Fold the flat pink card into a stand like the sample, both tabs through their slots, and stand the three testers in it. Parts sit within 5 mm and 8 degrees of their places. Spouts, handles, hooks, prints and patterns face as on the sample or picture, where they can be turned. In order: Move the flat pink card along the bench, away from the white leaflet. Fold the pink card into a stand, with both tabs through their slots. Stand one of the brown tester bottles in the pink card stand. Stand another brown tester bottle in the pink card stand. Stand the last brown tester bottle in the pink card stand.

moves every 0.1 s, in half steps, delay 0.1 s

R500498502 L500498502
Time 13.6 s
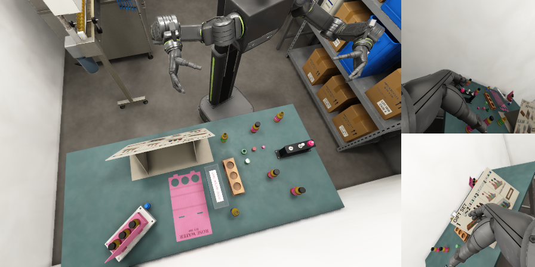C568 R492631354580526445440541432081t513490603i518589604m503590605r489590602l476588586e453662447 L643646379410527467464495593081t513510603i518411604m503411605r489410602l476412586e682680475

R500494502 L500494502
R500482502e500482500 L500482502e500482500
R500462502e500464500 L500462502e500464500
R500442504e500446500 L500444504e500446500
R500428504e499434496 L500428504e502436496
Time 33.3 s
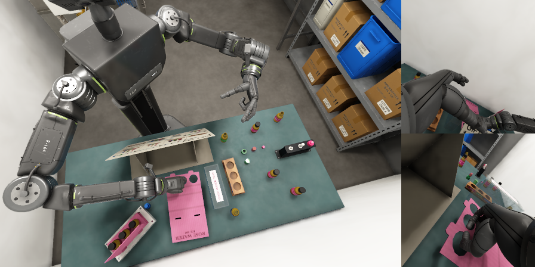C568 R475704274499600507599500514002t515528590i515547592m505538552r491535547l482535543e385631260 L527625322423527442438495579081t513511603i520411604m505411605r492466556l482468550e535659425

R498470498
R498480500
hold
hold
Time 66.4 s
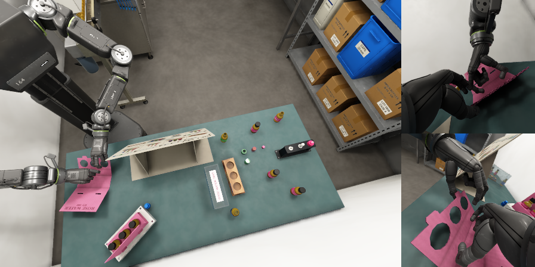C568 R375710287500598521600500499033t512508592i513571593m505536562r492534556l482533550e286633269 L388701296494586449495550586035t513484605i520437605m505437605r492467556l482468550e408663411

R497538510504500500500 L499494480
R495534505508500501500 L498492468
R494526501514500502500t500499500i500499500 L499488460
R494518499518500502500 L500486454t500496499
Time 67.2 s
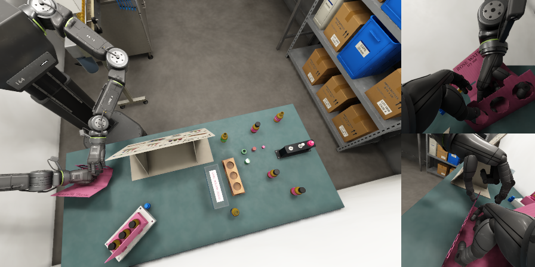C568 R375715289500595531600500499032t514509591i513571592m505536562r492534556l482533550e287637270 L388699288494586449495550586038t512487604i520437605m505437605r492467556l482468550e406660402

R496512503488500500500 L496492562
R496510503488502500500t496497501 L488482563t500496500e521498555
R496510503488500500500t496496501 L478474560504500499500e520492547
R494508503i500499501 L470476547506498497500e516488530
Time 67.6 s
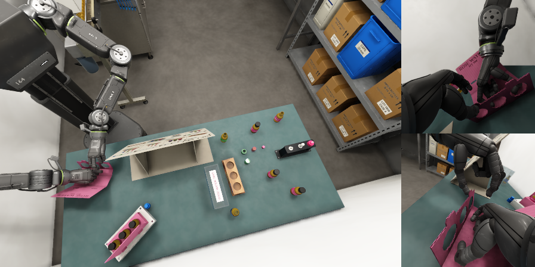C568 R375715288501596528600500499031t514509591i513570592m505536562r492534556l482533550e288635269 L388698295495586449495551586034t512483604i520437605m505437605r492467556l482468550e408661409

R494504501t496496501 L463484536511498495500t500502500e508492513
R494502501498500500500t495496501 L461496525513498496500e504494500
R494500499t495495501 L459500519513498496500t500503500e501496492
R494498499i500500501 L460502517513498496500
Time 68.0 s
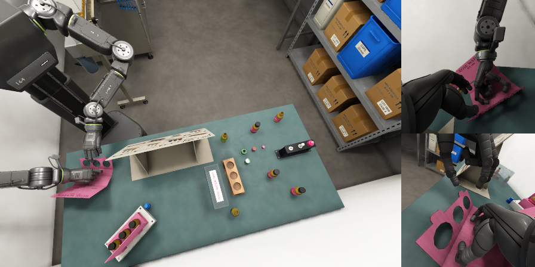C568 R375715288500597524600500498031t513509592i513570593m505536562r492534556l482533550e289633269 L383695302497588453495547588033t512482604i520437605m505437605r492467556l482468550e410660413

R496496500i500501500 L460504517515496494500
R496494501 L460504517515496494500
R498490500498500500500t499498501 L462504517515496494500
R497482492496500500500 L470502514511498495500
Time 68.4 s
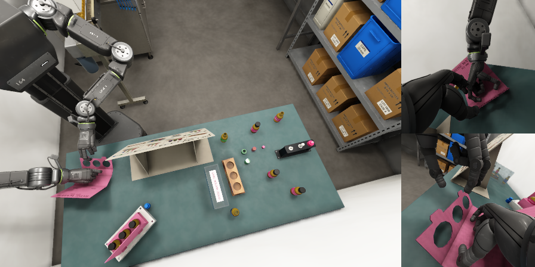C568 R374714288500597524600500498035t510506592i512570593m505536562r492534556l482533550e288633269 L377696304500591459495541591035t512484604i520437605m505437605r492467556l482468550e410660411

R498472482494500499500t502501500 L479504509508500497500
R496458471488500499500t502503499 L490508503510500499500
R493444463484500500500t502503499 L495512495514500500500
R489436458482500500500 L499516492516500500500
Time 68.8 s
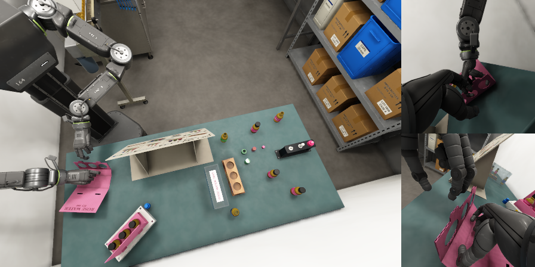C568 R374711285500598522600500498035t511506593i512570593m505536562r492534556l482533550e286631269 L373697306502593464495536593035t512484604i520437605m505437605r492467556l482468550e409660409

R489438460484500500500t501501500 L499516490516500502500
R491454473488500500500 L499512494512500501500
hold
R499488496
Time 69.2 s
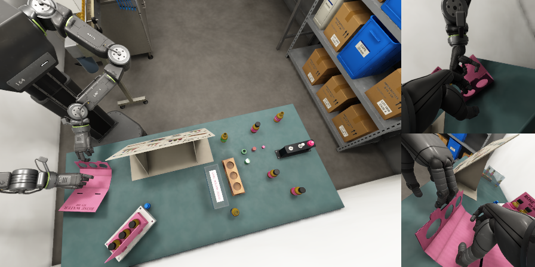C568 R372703279501599514600500498033t512508592i512570593m505536562r492534556l482533550e281627269 L373699304502596471494529596035t512484604i520437605m505437605r492467556l482468550e409658405

hold
hold
hold
R491490479492514499500t500497503i500503503 L499502506t500498500i500502500m500502500
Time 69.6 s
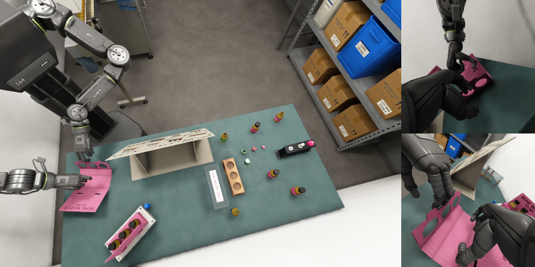C568 R372701278500599512600500498032t512508592i512570593m505536562r492534556l482533550e281627269 L373700304502596474494526596035t512484604i520437605m505437605r492467556l482468550e409657404

R481480455484526500500t500493508i500509510 L501506508t501495500r500500499
R474472432476538499500t500489512i500514512e468486502 L500508512t502482496i499509498m500508498r500500498l500499499
R472468422472544498500t500485508 L500510514t500498500i500501500m500501500r500499500l500500501
R470466418472546498500t502488503i501505502 L498510514t501486496i500508498m500508498r500499499l500500499
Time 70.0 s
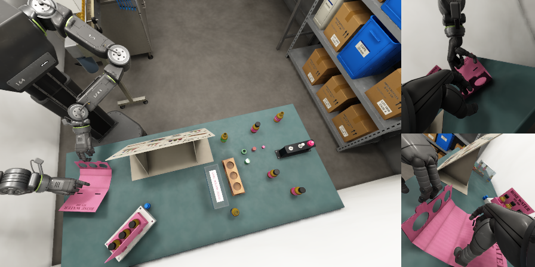C568 R370699271501600504599500486048t513499603i512584604m505536562r492534556l482533550e278626269 L373701305502596474494526596021t514474603i519442604m505441604r492467555l482467549e409658405

R470468416472548498500t500493499i500504499 L500512514502500500500t499509502i501497501m500498501r500500501l500500501
R472470416472548498500i500504499 L500510512m500498501
R478478417472550497500i500503499 L500510512
R485498424476548497500t500499500 L501510508
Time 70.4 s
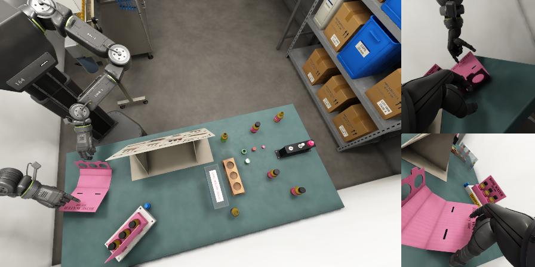C568 R365694257501599490592495462060t513490603i512589604m505536562r492534556l482533550e273625269 L373703307502597474494526596026t513479604i520441605m505441605r492466555l482467550e409659406

R494520435480542496500 L500512504
R499544458486530496500 L500520498
R501556480 L499526492
R500546502 L500524488
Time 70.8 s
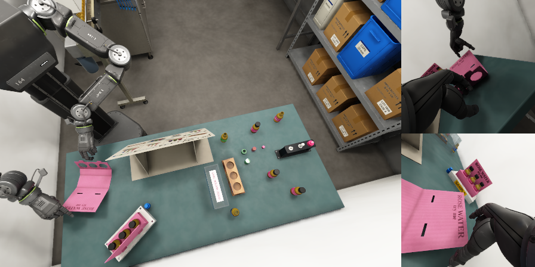C568 R364697247499598480582489444059t513489603i513586605m505536562r492534556l482533550e274627269 L374705307502597475494525597029t513482604i520440605m505440605r492466556l482467550e408660407

R498524516 L498518484
R498494530504500500500e506492499 L497510475502500500500
R499472538510500499500 L498506468504500500500
R500458544514500500500i500503499 L499504460508500501500
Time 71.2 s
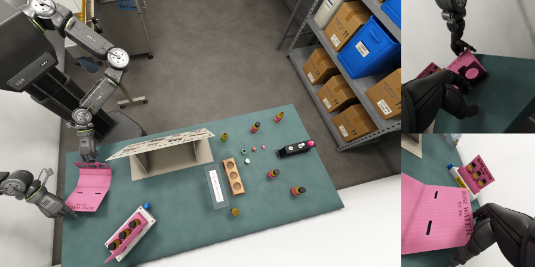C568 R364701248499598480581489443059t513489603i513586605m505536562r492534556l482533550e276630269 L373708304501597475494525597029t513482604i520440605m505440605r492466556l482467550e407661404

R500454548516500500500 L499502460508500501500e486478448
R500456550514500500500i501503499 L498504468
R501458553512500500500 L499504480
R501464557510500499500 L500504488
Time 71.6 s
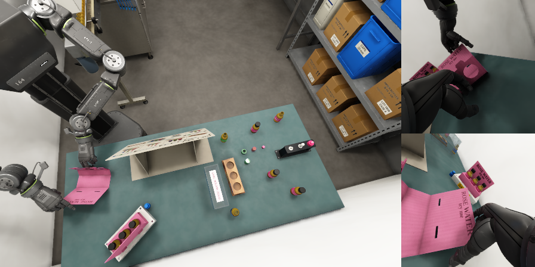C568 R364695256500599488581493442061t513489603i512589604m505536562r492534556l482533550e274627269 L373709298501598479494521598029t513482604i520440605m505441605r492466556l482467550e405659398

R501470559508500501500 L499506494m500498501
R501478557508500501500 L500504496m500497501
R501484555 L500504496
R501488553506498501500
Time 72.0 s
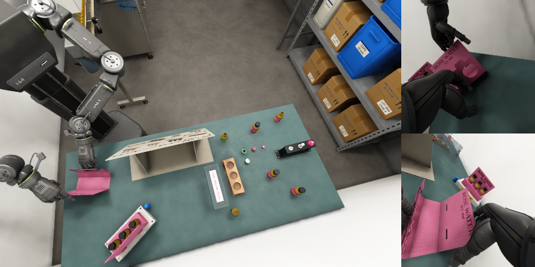C568 R364690264500600492581495441061t513489603i513589604m505536562r492534556l482533550e274625269 L373709296501598479494521598029t513482604i520440605m505440605r492466556l482467550e404659396

R500490548 Lm500497500
R499492536504498500500
hold
R500496512 L498498502
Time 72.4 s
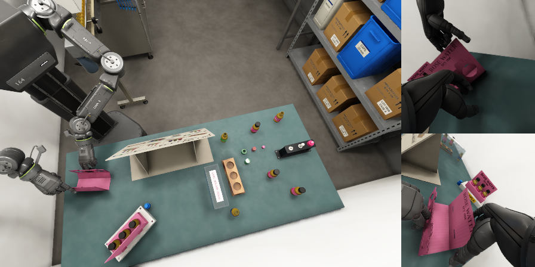C568 R364689270500600494581497442061t513489603i513589604m505536562r492534556l482533550e274625269 L373710296501598479494521598030t513482604i520440605m505439605r492466556l482467550e403659395

hold
hold
L500498502m500500501
Ri500501500
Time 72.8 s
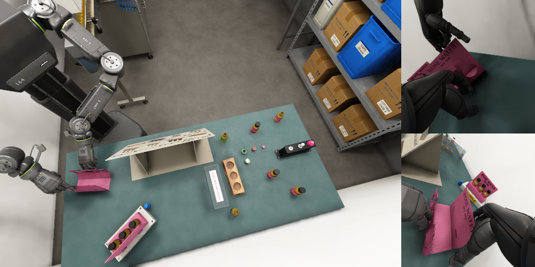C568 R365689271500600495581497442061t513489603i513589604m505536562r492534556l482533550e274625269 L373710296501598479494521598030t513482604i520440605m505438605r492466556l482467550e403659395

hold
hold
R499502496500496500500 Lm500500499
R499506490500492500500
